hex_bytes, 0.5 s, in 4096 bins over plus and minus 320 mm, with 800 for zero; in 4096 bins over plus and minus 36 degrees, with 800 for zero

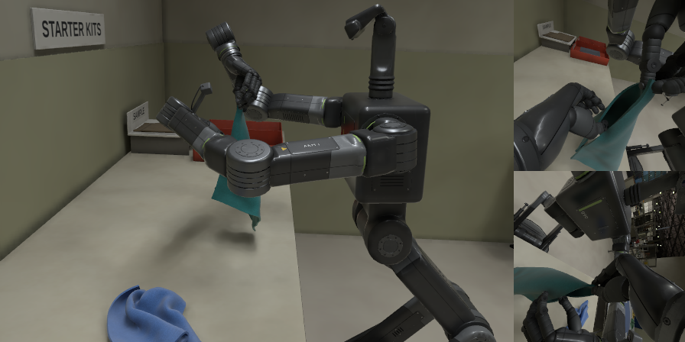R -31 203 1272, -16 87 -46, 94 0 -34, 0, tips 16 39 125, 22 50 126, 4 46 124, -12 47 122, -28 49 109. L -68 319 1289, 76 62 20, 26 0 -97, 21, tips 15 -29 124, 21 -65 126, 4 -65 126, -12 -66 121, -27 -68 109. Base. Camera 602, 1 29 96, 100 -4 0

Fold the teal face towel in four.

800800800800800800FFE8008008008008008008008008008008008008008008007D980281E7FF833802C7E800800800800800800800800800800800800800800800800800800
